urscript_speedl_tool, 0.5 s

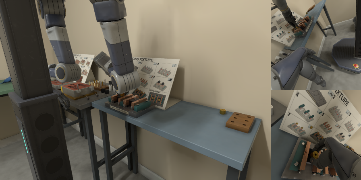R -93 302 931, 0 100 -1, 84 1 55, 23, tips 17 27 124, 24 64 125, 6 65 125, -10 42 56, -22 41 51. L -480 367 888, 0 100 0, -100 0 -1, 96, tips 15 12 123, 21 -106 124, 4 -106 125, -13 -107 122, -28 -104 102. Base. Camera 1203, -1 30 96, 100 4 0

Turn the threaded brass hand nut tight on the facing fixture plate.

speedl(in_tool([-0.001, -0.004, 0.000, 0.00, -0.01, -1.70]), a=5) # right
rq_move(180) # right
set_thumb([0.000, -0.004, 0.000]) # right
set_index([0.000, 0.004, 0.000]) # right
set_middle([-0.001, 0.006, 0.000]) # right
set_ring([0.000, 0.000, 0.000]) # right
set_little([0.000, 0.000, 0.000]) # right
speedl(in_tool([0.001, 0.000, 0.000, 0.00, 0.00, 0.00]), a=5) # left
rq_move(0) # left
set_thumb([0.000, 0.000, 0.000]) # left
set_index([0.000, 0.000, 0.000]) # left
set_middle([0.000, 0.000, 0.000]) # left
set_ring([0.000, 0.000, 0.000]) # left
set_little([0.000, 0.000, 0.000]) # left
set_base([0.000, 0.000, 0.000])
